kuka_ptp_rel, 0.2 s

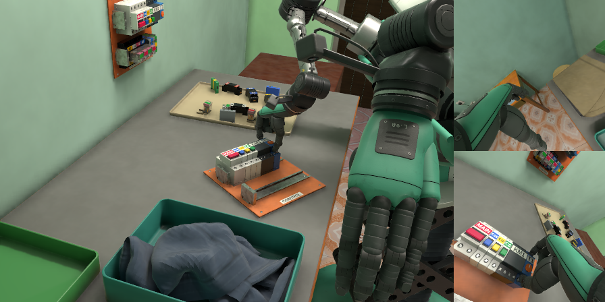R joints 128 24 -114 122 84 -100 151, 426 -90 69, 2 1 -100, 53 -85 0, 25, tips 14 18 124, 14 71 125, 7 45 63, -10 43 56, -22 42 51. L joints 129 78 -79 86 54 -111 55, 468 578 327, 0 1 -100, -42 -91 -1, 96, tips 15 12 123, 21 -106 124, 4 -106 125, -13 -107 122, -28 -104 102. Torso joints 167. Base. Camera 641 903 628, -9 -86 -50, -100 8 4

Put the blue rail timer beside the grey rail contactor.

R: PTP_REL {A1 0.64, A2 0.18, A3 0.87, A4 0.28, A5 0.88, A6 -0.73, A7 -0.18}
R: GRIP(9.9)
R: SET_thumb({thumb_x 0.1, thumb_y -5.2, thumb_z 2.0})
R: SET_index({index_x -0.9, index_y 4.9, index_z 2.0})
L: PTP_REL {A1 0.10, A2 0.31, A3 0.09, A4 0.34, A5 0.06, A6 -0.10, A7 -0.02}
